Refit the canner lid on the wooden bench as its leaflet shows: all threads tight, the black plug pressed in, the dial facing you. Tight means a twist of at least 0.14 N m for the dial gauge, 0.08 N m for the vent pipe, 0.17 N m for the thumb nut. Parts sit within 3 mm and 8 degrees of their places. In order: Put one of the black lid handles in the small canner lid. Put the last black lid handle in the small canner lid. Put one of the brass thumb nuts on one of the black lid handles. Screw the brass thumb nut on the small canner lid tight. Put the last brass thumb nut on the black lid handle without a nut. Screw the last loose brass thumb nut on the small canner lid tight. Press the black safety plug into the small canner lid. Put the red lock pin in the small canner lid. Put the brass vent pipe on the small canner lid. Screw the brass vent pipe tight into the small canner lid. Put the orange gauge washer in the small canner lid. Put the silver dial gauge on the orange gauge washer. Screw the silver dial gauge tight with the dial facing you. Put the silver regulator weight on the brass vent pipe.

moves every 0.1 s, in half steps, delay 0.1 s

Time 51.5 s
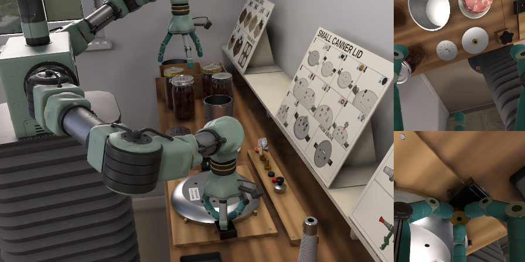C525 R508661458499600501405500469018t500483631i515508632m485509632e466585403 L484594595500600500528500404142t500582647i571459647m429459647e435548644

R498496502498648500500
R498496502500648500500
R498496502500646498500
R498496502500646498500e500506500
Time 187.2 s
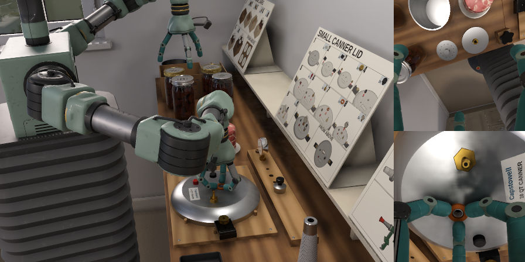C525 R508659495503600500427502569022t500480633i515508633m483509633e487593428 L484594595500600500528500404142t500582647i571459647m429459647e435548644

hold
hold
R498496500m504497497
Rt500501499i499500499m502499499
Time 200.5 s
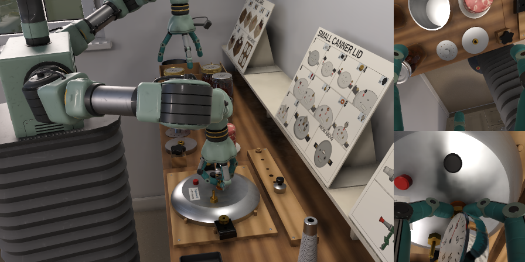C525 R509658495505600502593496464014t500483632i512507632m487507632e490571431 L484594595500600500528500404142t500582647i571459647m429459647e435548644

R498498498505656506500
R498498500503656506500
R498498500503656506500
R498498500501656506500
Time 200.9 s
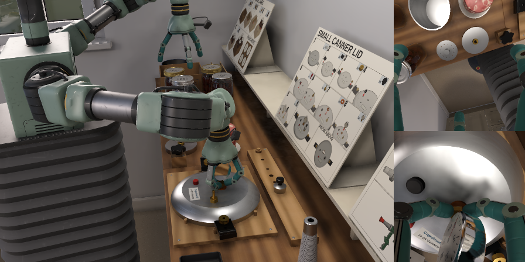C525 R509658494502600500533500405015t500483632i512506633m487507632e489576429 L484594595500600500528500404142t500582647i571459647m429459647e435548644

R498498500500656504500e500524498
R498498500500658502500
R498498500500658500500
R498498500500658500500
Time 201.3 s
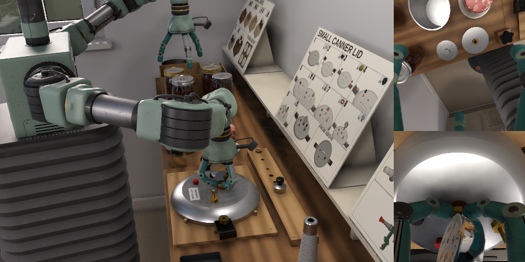C525 R508658494500600500448500414015t500483632i512507633m488507632e489581429 L484594595500600500528500404142t500582647i571459647m429459647e435548644

R498498500500656500500
R498498500500656500500
R498498500500656500500
R498498502500656500500
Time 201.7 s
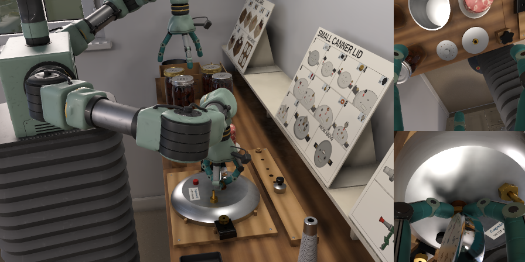C525 R508658495500600500401500484015t500483632i512507633m488508633e488586428 L484594595500600500528500404142t500582647i571459647m429459647e435548644

R498498502500656500500i491497494m508494494
R498500502500656500500
R498500502500656500500
R498498502500656500500e496532502
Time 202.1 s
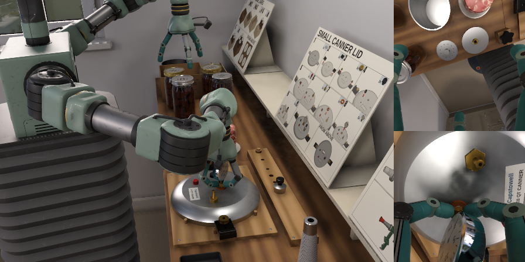C525 R508658495500600500425500566014t500483632i512507632m487507632e487592428 L484594595500600500528500404142t500582647i571459647m429459647e435548644

R500498502500656500500
R500498500500656500500
R500498500500650500500
R500498500500608500500
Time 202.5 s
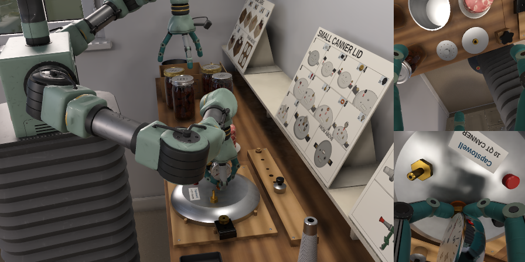C525 R508658495500600500502500600014t500483632i512507632m487507632e487597428 L484594595500600500528500404142t500582647i571459647m429459647e435548644

R498498500500562500500
R498498500
hold
hold
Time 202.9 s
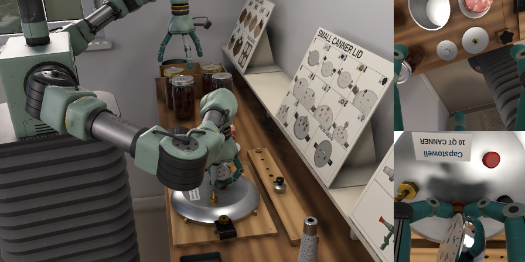C525 R508658495500600500538500592014t500483632i512507632m487507632e486601428 L484594595500600500528500404142t500582647i571459647m429459647e435548644

hold
R498498500500494500500t500503499i496498498m504498498
R498498500500484500500t500501500i499500500m501500500
R498498498500444500500t500498500i501501500m499501500
R498498498500400500500t500497500i502501500m498501500
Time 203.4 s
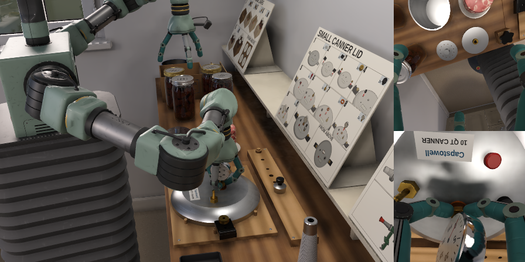C525 R508658495500600501534499594016t500483633i513508633m487507633e486600428 L484594595500600500528500404142t500582647i571459647m429459647e435548644

R498498498500366500500t500496500i503502500m497502500
R498498498500350500500t500496500i504501500m497502500
R498498498500346500500t500498499i503501499m497502499
R498498498500346498500t500500499i502500499m499501499
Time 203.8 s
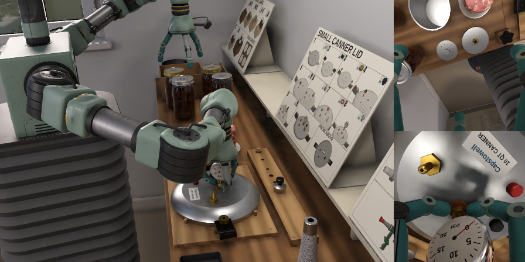C525 R509658495500600500464499593024t500478633i516510633m483509633e487596428 L484594595500600500528500404142t500582647i571459647m429459647e435548644

R498498500500346498500t500501500i502501500m498501500
R498496500500346500500
R498496500500346500500e509460505
R498496500500346500500m500501500
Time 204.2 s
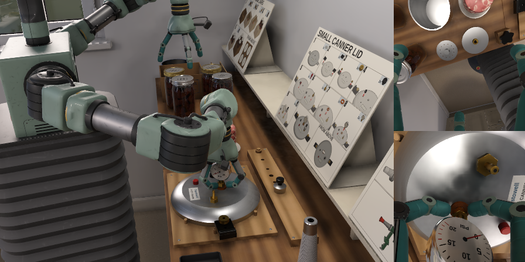C525 R509658495500600500406500534026t500479632i518510632m482510632e488591428 L484594595500600500528500404142t500582647i571459647m429459647e435548644

R498496500500346500500
R496496500500346500500
R496498500500346500500
R496498500500346500500
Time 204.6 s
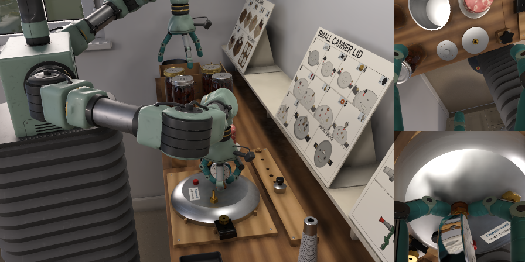C525 R509658495500600500408500460027t500479632i518511633m482511632e489585429 L484594595500600500528500404142t500582647i571459647m429459647e435548644

R498496500500346500500
R498496500500346500500
R498496500500346500500
R498496500500346500500
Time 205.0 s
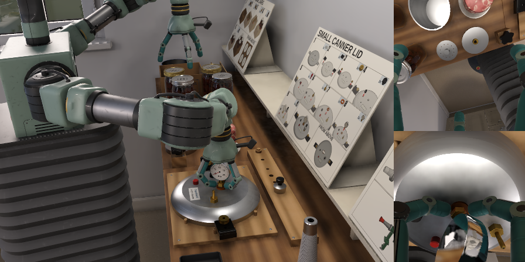C525 R509658495500600500481500402027t500479632i518511633m482511632e489580430 L484594595500600500528500404142t500582647i571459647m429459647e435548644

R498496500500346500500
R498496500500346500500
R498496500500344500500
R498498500500344500500e506466515
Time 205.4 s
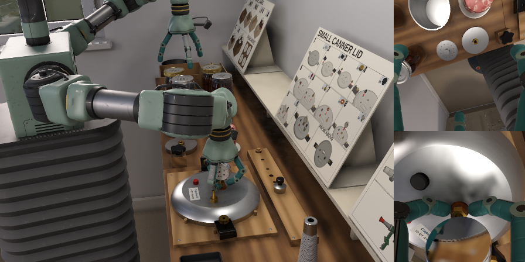C525 R509658495500600500562500422027t500479632i518511633m482511632e490576431 L484594595500600500528500404142t500582647i571459647m429459647e435548644

R498496500500346500500
R498496500500354500500
R498496500500394500500
R496498500500440500500
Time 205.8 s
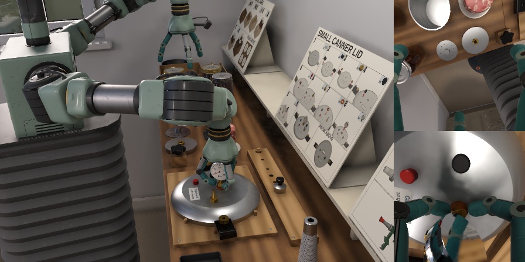C525 R509658495500600500600500495027t500479632i518511633m482511632e491570433 L484594595500600500528500404142t500582647i571459647m429459647e435548644

R498498500
hold
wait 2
Rt500505500i496498500m504497500
hold
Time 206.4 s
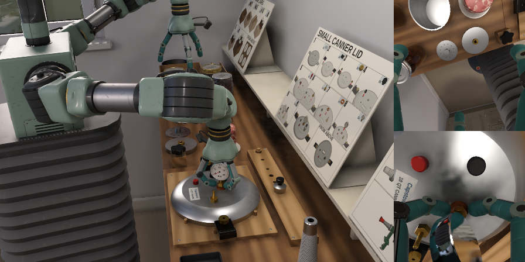C525 R509658495500600500599500512027t500479632i518511633m482511632e491569433 L484594595500600500528500404142t500582647i571459647m429459647e435548644

Ri496497500
Rt500499500i496497500m504498500
Ri496497500m504498500
Rt500499500i499500500m501500500
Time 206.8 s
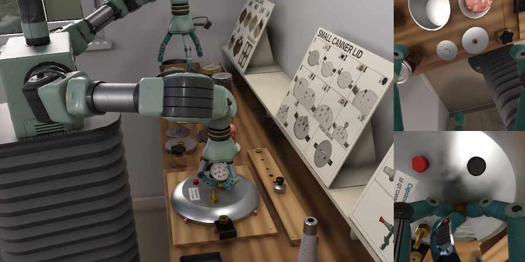C525 R509658495500600500599500511018t500482633i514508633m486508633e491569433 L484594595500600500528500404142t500582647i571459647m429459647e435548644

Rt500504498i495498496m504498496
Rt500508496i491495493m509495493
Rt500510494i488493490m512493491
Rt500508495i488494491m511494492
R496496500500524500500
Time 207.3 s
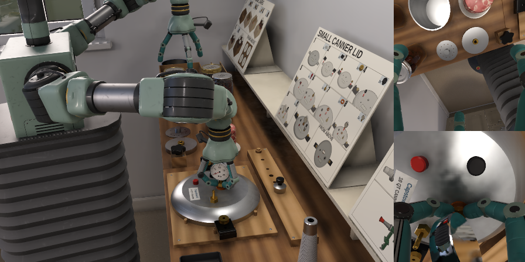C525 R509658495500600500599500511015t500484632i513507632m487507632e491569433 L484594595500600500528500404142t500582647i571459647m429459647e435548644

R496496500500566500500i489494492
R498496500500608500500
R498496500500634500500
R498496500500642500500
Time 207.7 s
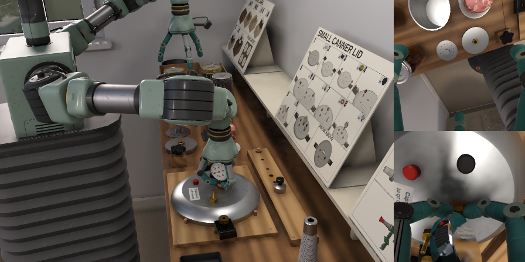C525 R509658495500600500599500484014t500484631i513507632m487507632e491571433 L484594595500600500528500404142t500582647i571459647m429459647e435548644

R498496500500644500500
R498496500500644500500
R498496500500644500500
R498496500500644498500
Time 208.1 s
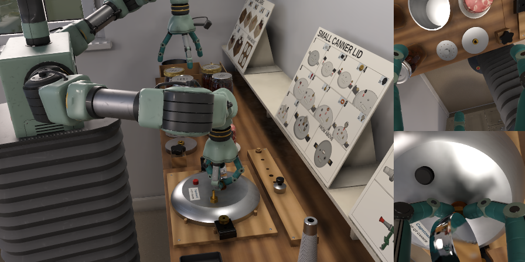C525 R509658494500600500558500418014t500484631i513507632m487507632e490575431 L484594595500600500528500404142t500582647i571459647m429459647e435548644

R498496502500644498500
R498496502500644498500
R498496502500644500500
R498496502500644500500e500524502
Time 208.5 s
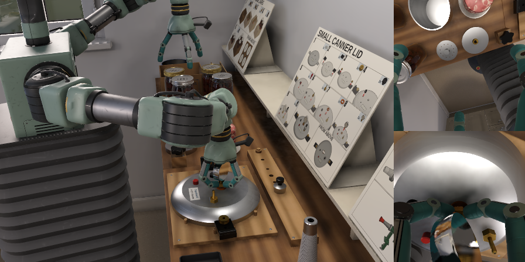C525 R508658494500600500481500402014t500484631i512507632m487507632e489580429 L484594595500600500528500404142t500582647i571459647m429459647e435548644

R498496502500644500500
R500496500500646500500
R500496500500646500500
R500496500500644500500
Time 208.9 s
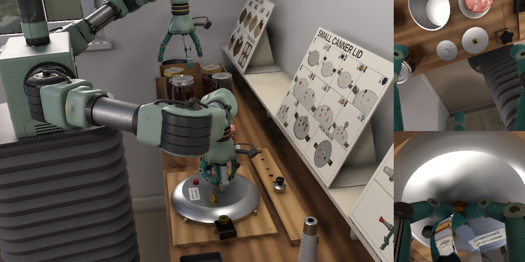C525 R508658495500600500416500445014t500484631i513507632m487507632e489584429 L484594595500600500528500404142t500582647i571459647m429459647e435548644

R500496500500644500500
R498496500500644500500
R498496500500644500500
R500496500498644500500
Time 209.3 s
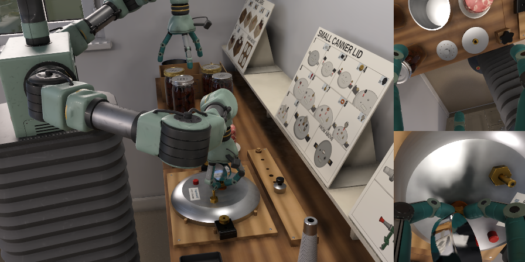C525 R508658495500600501403500523014t500485631i512508632m487507632e488589428 L484594595500600500528500404142t500582647i571459647m429459647e435548644

R500496500498644500500
R498496500498644500500e498526504
R498496500500644500500
R498496500500644500500
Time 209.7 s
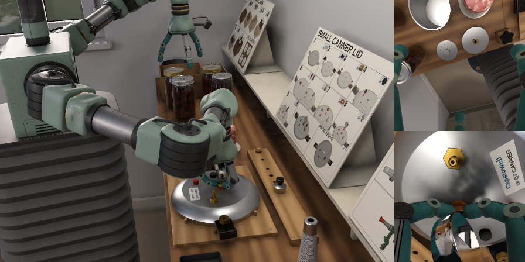C525 R508658495500600500449500586014t500485631i513508632m487507632e487594428 L484594595500600500528500404142t500582647i571459647m429459647e435548644

R498496500500644500500m512495492
R498498498500622500500
R498496498500578500500
hold
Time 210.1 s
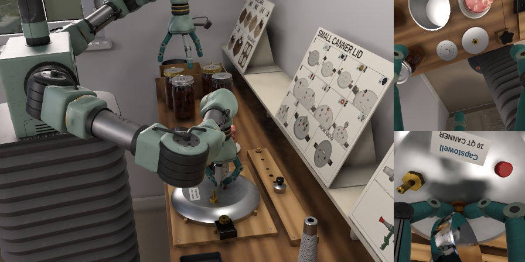C525 R509658495500600500525500597014t500485631i513507632m487508632e486599428 L484594595500600500528500404142t500582647i571459647m429459647e435548644

hold
hold
hold
R498496500500496500500t500503498i494497496m506497496
R498496500500484500500t500499500i499500500m501500500
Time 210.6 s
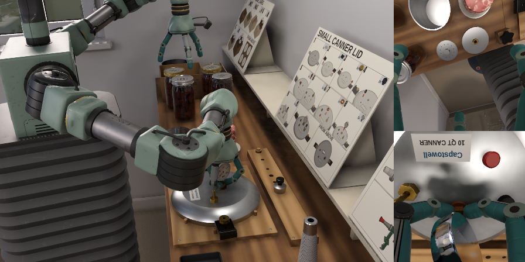C525 R509658495500600500540500592014t500485631i513508632m487508632e486600428 L484594595500600500528500404142t500582647i571459647m429459647e435548644

R498496500500444500500t500498500i501501500m499501500
R498498498500400500500t500497500i502501500m498501500
R498498498500366500500t500496500i503501500m497502500
R496498500500350500500i503501500m497502500
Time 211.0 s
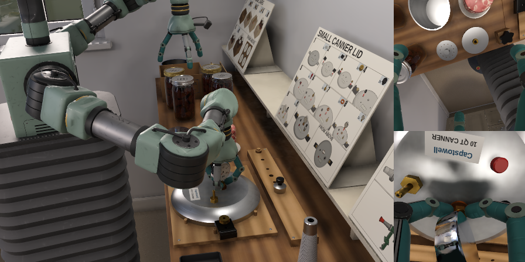C525 R509658495500600500525500597017t500483632i514509633m486508632e486599428 L484594595500600500528500404142t500582647i571459647m429459647e435548644

R496498500500346500500i503501500m497502500
R498498500502344500500i502500499
R498496500502344500500
R498496500500346500500t500500501i501500500
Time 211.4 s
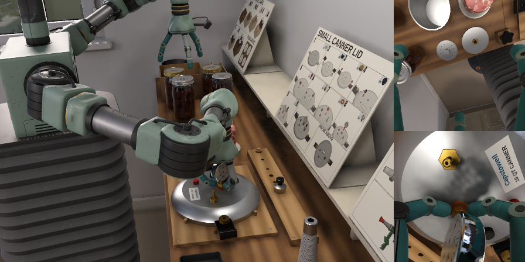C525 R508658495500600500438500578025t500479632i518510633m483510632e487593428 L484594595500600500528500404142t500582647i571459647m429459647e435548644

R498496500500346498500e509464507
R496498500500346500500
R498498500500344500500t500499500
R498498500500344500500
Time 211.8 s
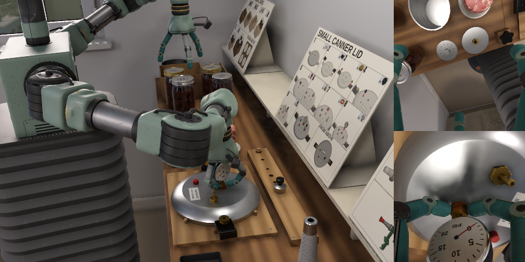C525 R509658495500600500400500503026t500479633i518510632m482511632e488588428 L484594595500600500528500404142t500582647i571459647m429459647e435548644

R498496500500346500500
R498496500500346500500
R496496500500346500500
R496498500500344500500
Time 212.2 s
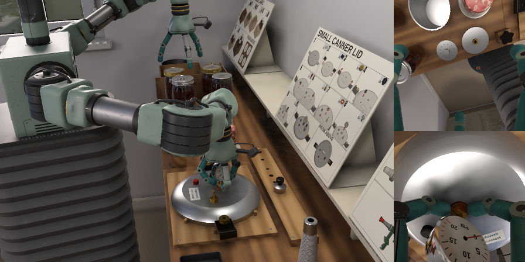C525 R509658495500600500433500426027t500478632i518510632m482511632e489583429 L484594595500600500528500404142t500582647i571459647m429459647e435548644

R498496500502344500500e505466511
R498498500502344500500
R498496500500346500500
R498498500500346500500
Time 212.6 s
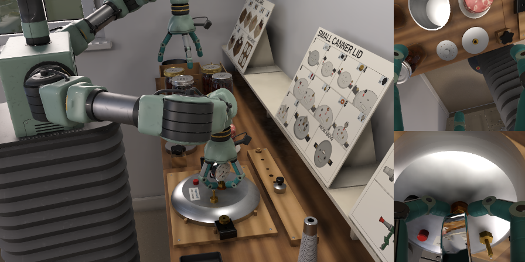C525 R509658495500600500513500401027t500478632i518510632m482511632e490577430 L484594595500600500528500404142t500582647i571459647m429459647e435548644

R498496500500346500500
R498498500500346500500
R498498500500346500500
R498498500500352500500
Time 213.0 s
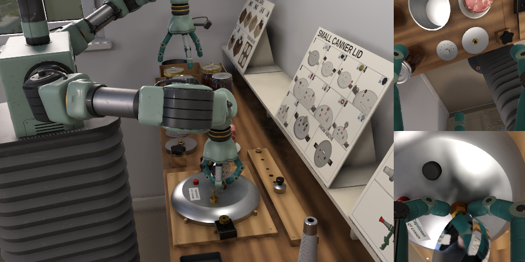C525 R509658495500600500584500445027t500478632i518510632m482511632e490573432 L484594595500600500528500404142t500582647i571459647m429459647e435548644

R498496500500392500500
hold
R496496500500478500500
hold
